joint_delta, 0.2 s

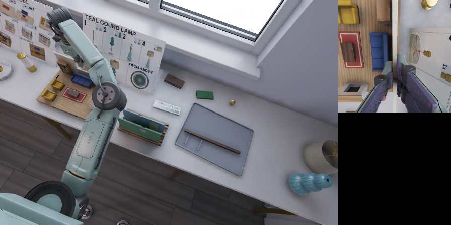R joints 5 107 -91 65 -74 96 -30, 778 302 141, 0 0 -100, 100 1 0, 5. Torso joints 578. Base. Camera 322 -220 911, 44 4 -90, 34 -93 12

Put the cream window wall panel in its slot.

R502496498505497494503495 B500500500
